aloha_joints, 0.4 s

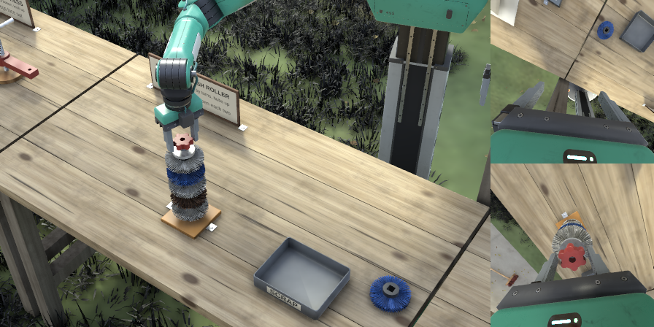R joints 36 55 -29 89 -118 101 142, 582 -495 279, -1 0 -100, -80 60 0, 60. L joints 96 57 -84 122 99 -98 66, 475 249 486, 0 0 -100, 0 -100 0, 110. Torso joints 854. Camera 1862 149 1518, -69 -26 -68, -32 95 -3
[1.681, 0.998, -1.462, 2.131, 1.729, -1.709, 1.147, 1.00, 0.620, 0.964, -0.501, 1.554, -2.068, 1.755, 2.477, 0.54, 0.854]

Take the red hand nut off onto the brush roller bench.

[1.681, 0.998, -1.462, 2.130, 1.728, -1.708, 1.147, 1.00, 0.621, 0.964, -0.502, 1.553, -2.069, 1.754, 2.477, 0.34, 0.854]
